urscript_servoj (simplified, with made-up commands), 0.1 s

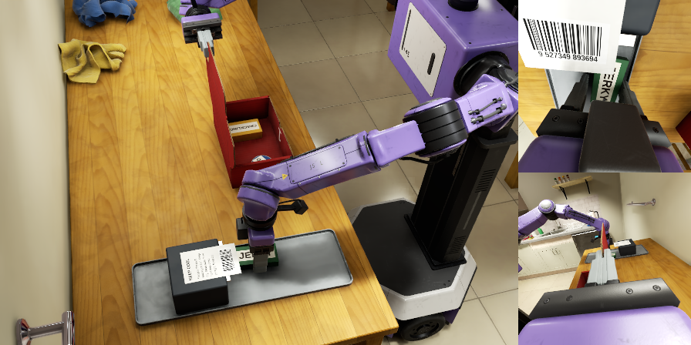R joints 93 39 81 61 31 -82 108, 632 -104 262, 0 100 0, 100 0 -1, 2. L joints 116 32 30 68 -29 -71 27, 616 340 27, 3 0 -100, -10 -100 0, 57. Torso joints 712. Base. Camera 772 1020 1028, -16 -67 -73, -97 23 0
right: servoj([1.6158, 0.6859, 1.4059, 1.0692, 0.5454, -1.4226, 1.8783])
right: rq_move(250)
left: servoj([2.0276, 0.5613, 0.5269, 1.1929, -0.5033, -1.2322, 0.4756])
left: rq_move(100)
set_torso([0.712])
set_base([0.000, 0.000, 0.0000])

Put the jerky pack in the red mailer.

right: servoj([1.6143, 0.6833, 1.4065, 1.0630, 0.5472, -1.4296, 1.8812])
right: rq_move(255)
left: servoj([2.0131, 0.5597, 0.5253, 1.1860, -0.5076, -1.2179, 0.4669])
set_base([0.000, 0.000, 0.0001])
